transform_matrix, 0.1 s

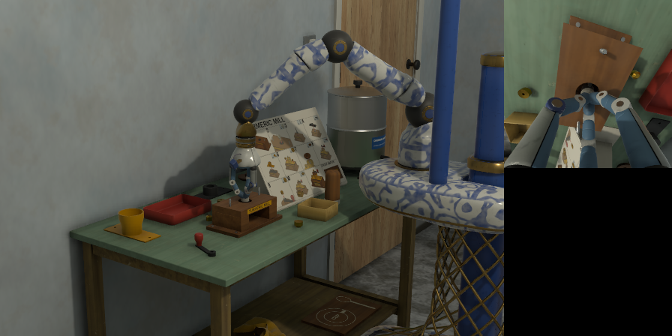R 451 378 96, 2 0 -100, 97 -26 1, 0, tips 0 -3 145, 5 5 145, -5 5 145. Base. Camera -836 2074 750, 58 -78 -26, -80 -60 0
matrix: 0.260 0.965 0.016 0.451 0.965 -0.261 0.005 0.378 0.009 0.014 -1.000 0.096; gripper: 0.000; thumb: 0.000 -0.003 0.145; index: 0.005 0.005 0.145; middle: -0.005 0.005 0.145
base: 0.000 0.000 0.000

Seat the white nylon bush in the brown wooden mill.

matrix: 0.260 0.965 0.009 0.451 0.965 -0.260 -0.005 0.376 -0.003 0.010 -1.000 0.079; gripper: 0.055; thumb: 0.000 0.029 0.119; index: -0.034 -0.019 0.102; middle: 0.034 -0.020 0.102
